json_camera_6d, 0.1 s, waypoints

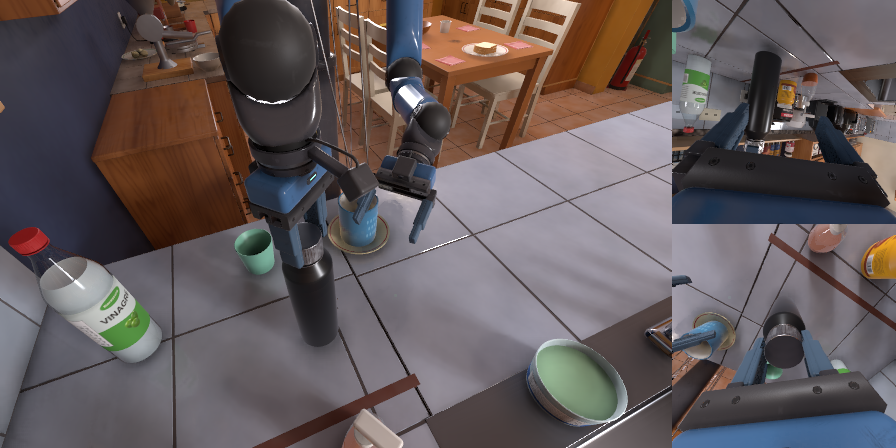R -41 22 403, 6 71 70, -47 64 -61, 48. L 87 2 544, -42 88 -23, 87 32 -38, 94. Camera 559, -5 -71 -70
{"right": {"position": [-0.041, 0.022, 0.403], "rotation": [0.881, 0.294, -0.370, -0.469, 0.637, -0.611], "gripper": 0.048}, "left": {"position": [0.087, 0.002, 0.544], "rotation": [0.263, 0.358, 0.896, 0.868, 0.317, -0.382], "gripper": 0.094}}

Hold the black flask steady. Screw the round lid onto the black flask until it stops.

{"right": {"position": [-0.069, 0.028, 0.389], "rotation": [0.836, 0.350, -0.423, -0.547, 0.602, -0.582], "gripper": 0.037}, "left": {"position": [0.090, -0.008, 0.546], "rotation": [0.262, 0.361, 0.895, 0.865, 0.323, -0.384], "gripper": 0.094}}
